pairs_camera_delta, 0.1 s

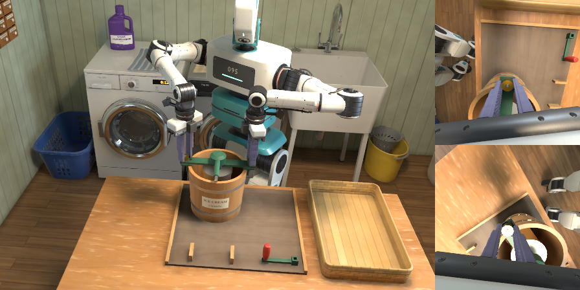R -119 40 1574, -4 84 54, 70 -37 61, 27. L 124 54 1568, -4 84 54, 16 54 -82, 27. Base. Camera 1139, 4 -84 -55

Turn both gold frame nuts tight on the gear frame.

R: position x=+0 y=-2 z=-1 rotation rx=+0.0 ry=+1.8 rz=+1.7 grip=-27 | L: position x=+0 y=-1 z=-1 rotation rx=-0.1 ry=+1.9 rz=+1.2 grip=-27 | base forward=+0 left=+0 turn_left=+0.0
